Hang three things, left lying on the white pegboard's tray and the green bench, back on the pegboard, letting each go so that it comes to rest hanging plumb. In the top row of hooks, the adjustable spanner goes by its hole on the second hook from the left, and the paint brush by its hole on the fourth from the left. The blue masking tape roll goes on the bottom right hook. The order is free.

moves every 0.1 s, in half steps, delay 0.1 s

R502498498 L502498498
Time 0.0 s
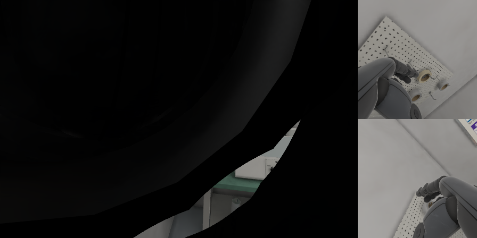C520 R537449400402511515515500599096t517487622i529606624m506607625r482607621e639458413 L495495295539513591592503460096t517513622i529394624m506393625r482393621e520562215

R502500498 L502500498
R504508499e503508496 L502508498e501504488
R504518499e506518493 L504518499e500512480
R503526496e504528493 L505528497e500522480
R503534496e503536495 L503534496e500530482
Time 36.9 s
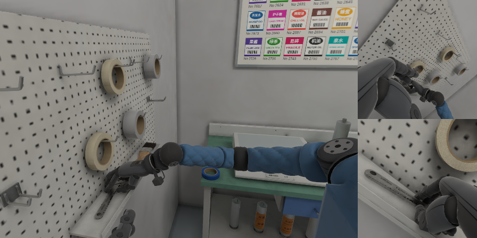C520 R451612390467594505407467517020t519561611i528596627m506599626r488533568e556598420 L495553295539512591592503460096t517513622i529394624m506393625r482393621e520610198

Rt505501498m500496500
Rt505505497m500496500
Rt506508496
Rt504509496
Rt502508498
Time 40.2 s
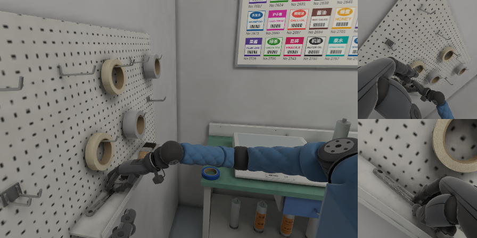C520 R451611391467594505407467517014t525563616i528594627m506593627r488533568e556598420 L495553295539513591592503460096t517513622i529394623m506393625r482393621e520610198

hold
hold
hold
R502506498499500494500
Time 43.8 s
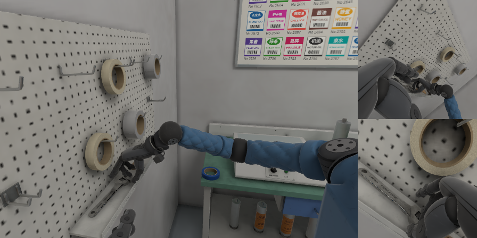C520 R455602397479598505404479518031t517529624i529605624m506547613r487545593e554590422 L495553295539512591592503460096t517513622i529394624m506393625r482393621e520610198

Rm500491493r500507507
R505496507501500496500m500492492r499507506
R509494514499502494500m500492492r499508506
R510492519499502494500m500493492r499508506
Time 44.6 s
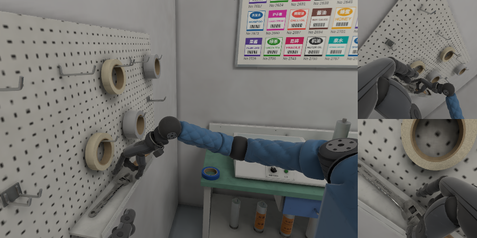C520 R457601401485599505403484520024t517527624i529605624m506530595r486564608e554588423 L495553295539512591592503460096t517513622i529394624m506393625r482393621e520610198

Rm500499495r499510504
Rt500488499i500504498m500501497r501495502
Rt500503500m500500496r500499502
Rt500515499m500500496r499509502
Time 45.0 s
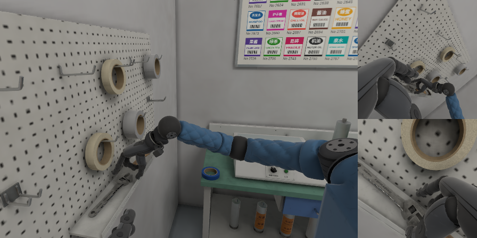C520 R457601401485599505403485520029t517522624i529605624m506530591r486566612e554588423 L495553295539512591592503460096t517513622i529394624m506393625r482393621e520610198

Rt499515500m500500496r499511503
Rt500511500m500500496r499511502
Rm500500495r499508502
Rm500499495r499507502
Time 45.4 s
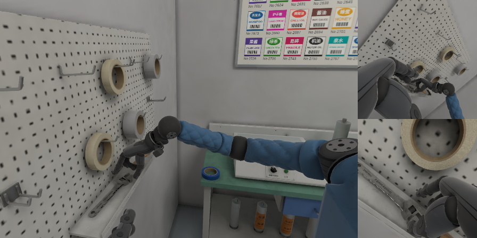C520 R457601401485599505403485520016t518536625i529605624m506532588r484580615e554588423 L495553295539512591592503460096t517513622i529394624m506393625r482393621e520610198

Rt499503499m500499495r500505502
Rm500500495r500504502
Rm500500495r500504502
Rm500500495r500504501
Rm500500496r500504501
Rm500500496r500504501
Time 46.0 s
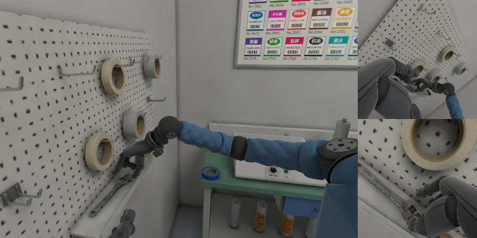C520 R457601401485599505403485520014t518538624i529605624m506533581r484590618e554588423 L495553295539512591592503460096t517513622i529394624m506393625r482393621e520610198

R502498498m500501496
R500500500498500498500m500501496r500503501
R498504500499500496500r500503501
R498504502499500494500m500501497r500503501
R498504502497500493500m500501497r500503501
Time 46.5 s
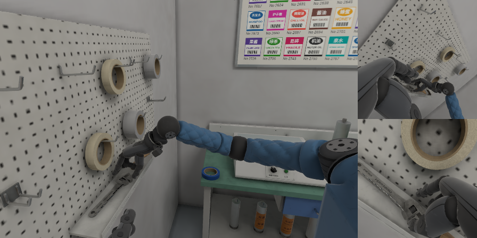C520 R457602401488599504403487520014t517539624i529605624m506534577r483594620e553588422 L495553295539513591592503460096t517513622i529394623m506393625r482393621e520610198

R498504502497500495500m500501497r500503501
R498504500499500496500m500501497r500503501
Rr500504500
Rr500504500
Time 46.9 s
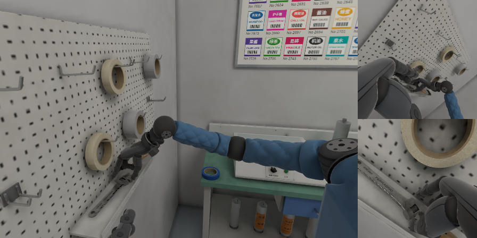C520 R456603402492600503402491520015t517538624i529605624m506535574r483598621e552588421 L495553295539512591592503460096t517513622i529394623m506393625r482393621e520610198

R502498498r500504500
Rr500503500
Rr500503500
R498504500495500495500r500503500
R496508499489500492500r500503500
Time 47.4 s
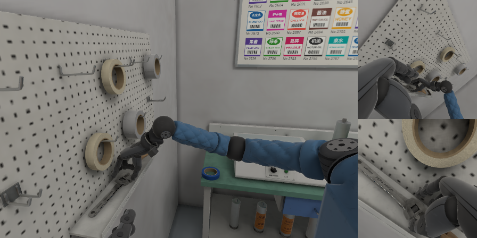C520 R456604401492600502402492520015t517538624i529605624m506536573r482603621e551588421 L495553295539512591592503460096t517513622i529394624m506393625r482393621e520610198

R496508501491500492500r500503500
R498508502498500491500
R498506500499500494500
R498506500499500496500t500502499i500505498
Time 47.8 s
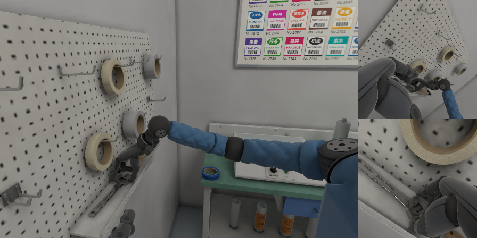C520 R454606401499600497402500520016t517538624i529605624m506536573r482607621e549587419 L495553295539513591592503460096t517513622i529394624m506393625r482393621e520610198

R500506500499500496500t500503498
R502504500
Rt500503498i500504498
R502500500t501505498i500502499
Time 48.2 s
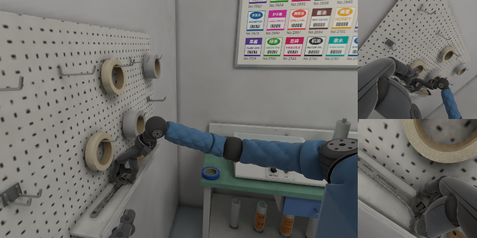C520 R454608401501600497402502520015t517540622i529608623m506536573r482607621e548587418 L495553295539512591592503460096t517513622i529394624m506393625r482393621e520610198

Rt502506498i500504498
Rt502506498i501505498
Rt502506499
Rt502504500
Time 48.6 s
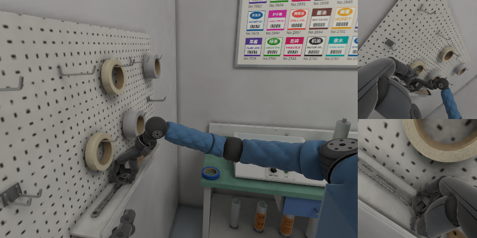C520 R454608401501600497402502520012t518544621i529610622m506536573r482607621e548587418 L495553295539512591592503460096t517513622i529394623m506393625r482393621e520610198

Rt501501501
Rt499497501i500501499
Rt497493502i500500499
R504500501502500502500t496490502i500499501
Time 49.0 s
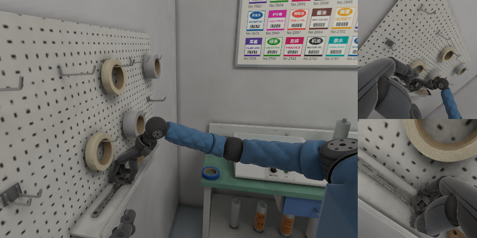C520 R454608401501600497402502520012t519544622i530610622m506536573r482607621e548587418 L495553295539512591592503460096t517513622i529394623m506393625r482393621e520610198

R508504502501500504500t495489501i499495502
hold
Rt497492500
R506504501500500500500t499496500i499495502
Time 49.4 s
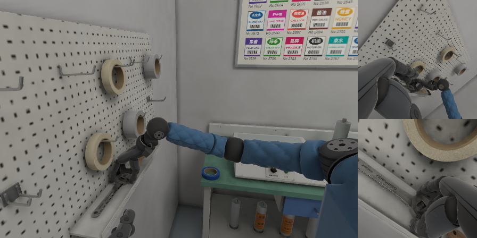C520 R454608402499600497402500520016t515538622i529606623m506536573r482607621e549588419 L495553295539512591592503460096t517513622i529394624m506393625r482393621e520610198

Rt502501500i499495502
Rt504505501
Rt505504501i500498501
Ri500501500
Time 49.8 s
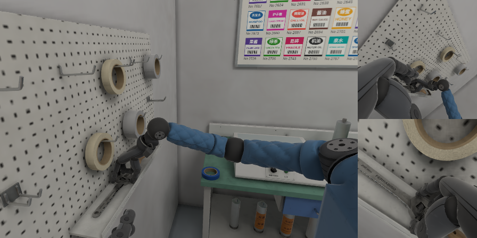C520 R454608402499600497402499520014t517539622i529604624m506536573r482607621e549588419 L495553295539512591592503460096t517513622i529394624m506393625r482393621e520610198

Rt504502500i501505498
Ri501508497
Rt500502500i501508497
Rt498502499
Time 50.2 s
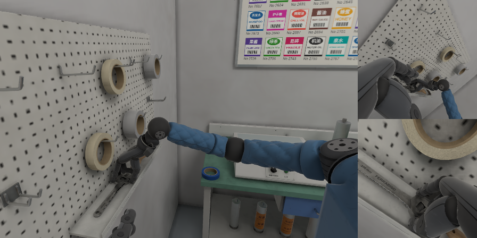C520 R455608402499600497402499520015t520541622i529609622m506536573r482607621e549588419 L495553295539513591592503460096t517513622i529394624m506393625r482393621e520610198

Rt496502499i500501500
R498502500500500498500t495502499i500497502
R497500504t495502499i499495502
R499502506t497502499i499495502
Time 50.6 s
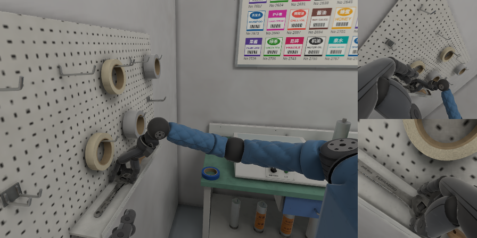C520 R454608402500600497402500520014t516542622i529610622m506536573r482607621e549588419 L495553295539512591592503460096t517513622i529394624m506393625r482393621e520610198

R503502507t500501500i500499501
Rt503500500
Rt506499501i500502499
Rt507499501i500503499
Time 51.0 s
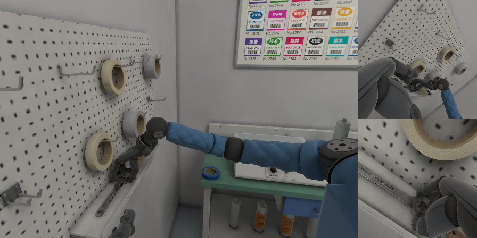C520 R454608403500600497402500520012t516543621i529608623m506536573r482607621e549588419 L495553295539512591592503460096t517513622i529394623m506393625r482393621e520610198

Rt508499501i500504498
Rt505499500i501505498
Rt501499500i500502499
Rt495500500i500499500r500495501
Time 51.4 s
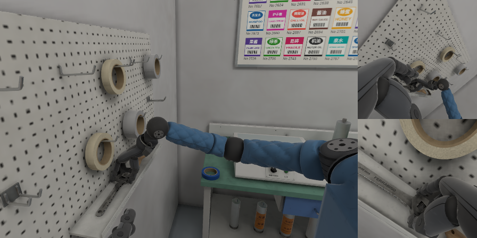C520 R454608403500600497402500520013t523543621i529609622m506536573r482607621e549588419 L495553295539513591592503460096t517513622i529394624m506393625r482393621e520610198

Rt491500500i499493503r501489502
Rt491500500i499489504r501489502
Rt491500499i499489503r501489502
Rt492501499i499489503r501489501
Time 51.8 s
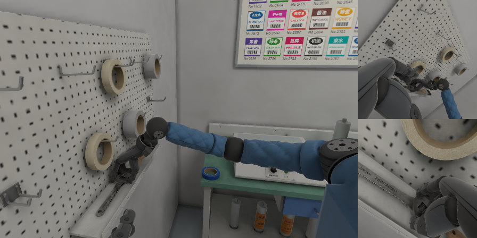C520 R454608402500600497402500520010t517543621i529603624m506536573r483600622e549588419 L495553295539512591592503460096t517513622i529394624m506393625r482393621e520610198

Rt495503499r501489501
Rt500504499i499495502
Rt504505499i499497501
Rt508505499
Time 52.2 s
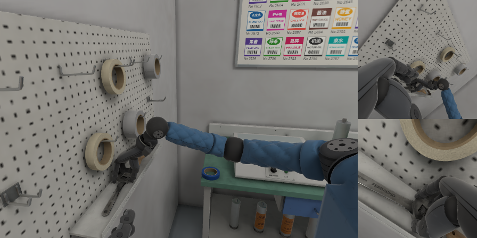C520 R454608402499600497402500520011t514540622i528598626m506536573r483599622e549587419 L495553295539512591592503460096t517513622i529394623m506393625r482393621e520610198

Rt510505499
Rt509506499r500493501
hold
hold
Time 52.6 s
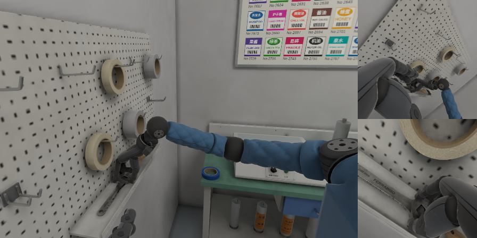C520 R454608403500600497402500520012t522539623i528599626m506536573r483594623e549587419 L495553295539513591592503460096t517513622i529394624m506393625r482393621e520610198

R502502498t492508498r500495500
R502500498t491508497r501494500
R502498498t491508497r501493500
R502498500t492509496r501490501
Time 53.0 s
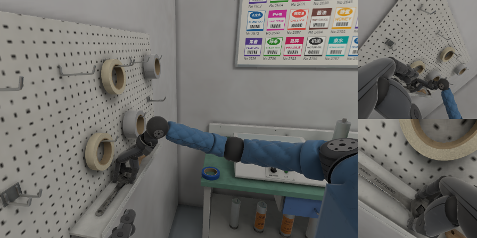C520 R454607402500600497402500520011t518539623i528599626m506536573r483595623e549587419 L495553295539512591592503460096t517513622i529394623m506393625r482393621e520610198

hold
Rt497511496
hold
hold
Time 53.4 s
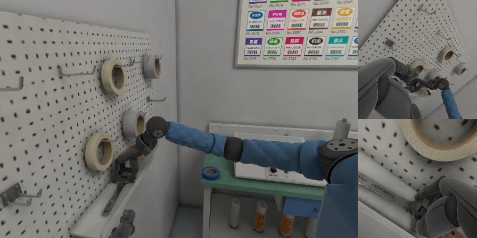C520 R454607403500600497402501520011t514539623i528597626m506536573r483597623e549587419 L495553295539512591592503460096t517513622i529394624m506393625r482393621e520610198

R504496501500500500500t507509497i501506498r501492500
Rt509509498r501491500
Rt510509498i500505499
Rt505508498i500502499r501494500
Rt497506498
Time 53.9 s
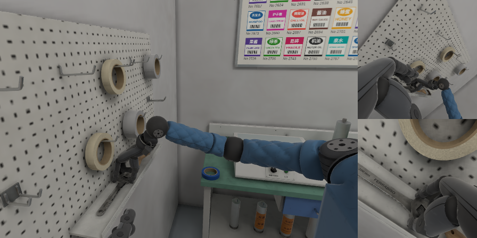C520 R454607403500600497402501520012t523541623i529602625m506536573r483594623e549587419 L495553295539513591592503460096t517513622i529394624m506393625r482393621e520610198

Rt488505497i500502499
Rt485505497i500503499r501495500
hold
Rt503505499
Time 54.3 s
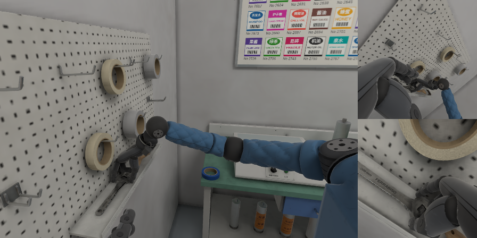C520 R454607403500600497402501520014t514540623i529604624m506536573r483598622e549587419 L495553295539512591592503460096t517513622i529394623m506393625r482393621e520610198

Rt510506499r501490501
Rt514506499
Rt510506498r500493500
Rt502505498i500497501
